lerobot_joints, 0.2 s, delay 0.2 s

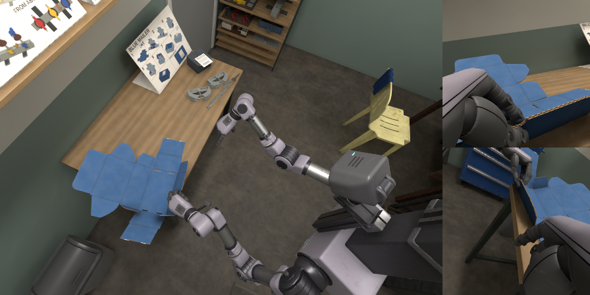R joints 65 -10 53 35 -107 -65, 656 -64 915, 0 2 -100, 3 100 2, 72, tips 15 -12 123, 26 105 125, 5 44 74, -11 40 66, -27 38 60. L joints 10 7 116 2 -55 37, 595 294 877, 59 -29 -75, -78 -44 -44, 0, tips 15 -39 124, 21 -52 125, 5 -53 124, -11 -52 121, -29 -51 109. Torso joints 318. Base. Camera 343 392 1940, 25 -35 -90, -67 -73 10
{"right_j1.pos": 64.9, "right_j2.pos": -9.9, "right_j3.pos": 53.1, "right_j4.pos": 34.9, "right_j5.pos": -107.0, "right_j6.pos": -65.4, "right_grip.pos": 75, "right_thumb_x.pos": 15.2, "right_thumb_y.pos": -12.3, "right_thumb_z.pos": 123.0, "right_index_x.pos": 25.9, "right_index_y.pos": 105.0, "right_index_z.pos": 124.6, "right_middle_x.pos": 5.0, "right_middle_y.pos": 43.9, "right_middle_z.pos": 74.0, "right_ring_x.pos": -11.3, "right_ring_y.pos": 40.0, "right_ring_z.pos": 66.1, "right_little_x.pos": -27.0, "right_little_y.pos": 37.5, "right_little_z.pos": 59.6, "left_j1.pos": 9.7, "left_j2.pos": 7.3, "left_j3.pos": 116.1, "left_j4.pos": 1.6, "left_j5.pos": -55.4, "left_j6.pos": 37.3, "left_grip.pos": 0, "left_thumb_x.pos": 15.3, "left_thumb_y.pos": -38.6, "left_thumb_z.pos": 124.2, "left_index_x.pos": 20.8, "left_index_y.pos": -51.7, "left_index_z.pos": 125.5, "left_middle_x.pos": 5.0, "left_middle_y.pos": -52.8, "left_middle_z.pos": 124.2, "left_ring_x.pos": -11.3, "left_ring_y.pos": -52.5, "left_ring_z.pos": 121.0, "left_little_x.pos": -28.8, "left_little_y.pos": -50.7, "left_little_z.pos": 109.1, "t1.pos": 317.8, "forward.pos": 0.0, "left.pos": 0.0, "turn_left.pos": 0.0}

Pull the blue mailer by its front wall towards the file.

{"right_j1.pos": 64.9, "right_j2.pos": -9.9, "right_j3.pos": 53.1, "right_j4.pos": 34.9, "right_j5.pos": -107.0, "right_j6.pos": -65.4, "right_grip.pos": 75, "right_thumb_x.pos": 15.4, "right_thumb_y.pos": -11.7, "right_thumb_z.pos": 123.5, "right_index_x.pos": 25.6, "right_index_y.pos": 105.0, "right_index_z.pos": 124.6, "right_middle_x.pos": 5.0, "right_middle_y.pos": 44.1, "right_middle_z.pos": 73.5, "right_ring_x.pos": -11.5, "right_ring_y.pos": 40.1, "right_ring_z.pos": 65.7, "right_little_x.pos": -27.3, "right_little_y.pos": 37.6, "right_little_z.pos": 58.9, "left_j1.pos": 8.5, "left_j2.pos": 5.0, "left_j3.pos": 119.8, "left_j4.pos": 10.4, "left_j5.pos": -57.8, "left_j6.pos": 27.8, "left_grip.pos": 0, "left_thumb_x.pos": 17.1, "left_thumb_y.pos": -55.3, "left_thumb_z.pos": 117.8, "left_index_x.pos": 19.8, "left_index_y.pos": -41.1, "left_index_z.pos": 121.1, "left_middle_x.pos": 5.0, "left_middle_y.pos": -49.9, "left_middle_z.pos": 122.8, "left_ring_x.pos": -11.4, "left_ring_y.pos": -52.3, "left_ring_z.pos": 120.6, "left_little_x.pos": -29.0, "left_little_y.pos": -50.4, "left_little_z.pos": 109.0, "t1.pos": 317.8, "forward.pos": 0.1, "left.pos": 0.1, "turn_left.pos": 0.0}
